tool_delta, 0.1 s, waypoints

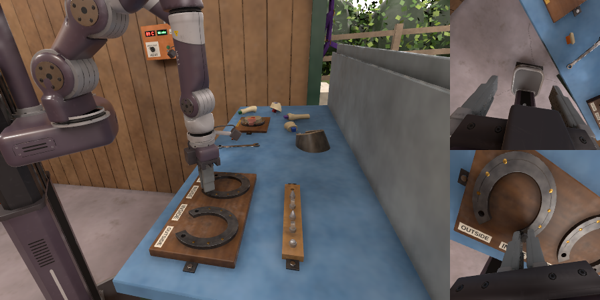R -74 343 553, 0 100 1, 44 1 -90, 12. L -146 152 1069, 0 100 0, 52 0 -85, 94. Base. Camera 390, -3 40 91, 100 8 0

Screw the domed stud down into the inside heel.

R500500501500499454514 L500500500 B501500501
